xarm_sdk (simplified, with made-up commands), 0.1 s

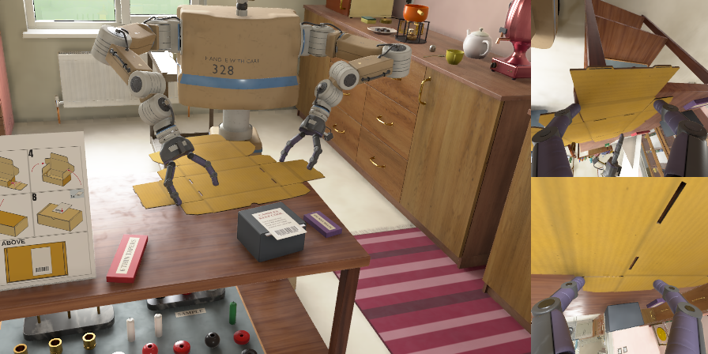R 602 -175 827, 41 44 -80, -51 84 19, 101, tips 0 -60 146, 0 58 147. L 429 134 825, 44 -45 -77, 85 48 21, 108, tips 0 59 146, 0 -66 145. Base. Camera 1860 -244 1497, -88 18 -44, 16 98 6
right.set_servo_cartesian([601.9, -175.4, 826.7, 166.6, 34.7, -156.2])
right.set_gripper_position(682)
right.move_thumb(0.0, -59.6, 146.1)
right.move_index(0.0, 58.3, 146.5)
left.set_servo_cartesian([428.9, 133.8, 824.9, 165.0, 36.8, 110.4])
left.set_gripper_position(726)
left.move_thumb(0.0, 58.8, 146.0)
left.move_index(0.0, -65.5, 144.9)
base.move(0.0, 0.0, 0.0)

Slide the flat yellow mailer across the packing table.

right.set_servo_cartesian([596.9, -139.5, 825.3, 165.1, 35.7, -154.5])
right.set_gripper_position(650)
right.move_thumb(0.0, -55.5, 146.2)
right.move_index(0.0, 58.5, 146.1)
left.set_servo_cartesian([426.5, 171.6, 823.3, 165.3, 34.6, 113.0])
left.set_gripper_position(629)
left.move_thumb(0.0, 58.6, 146.3)
left.move_index(0.0, -48.5, 147.9)
base.move(0.1, 0.0, 0.0)
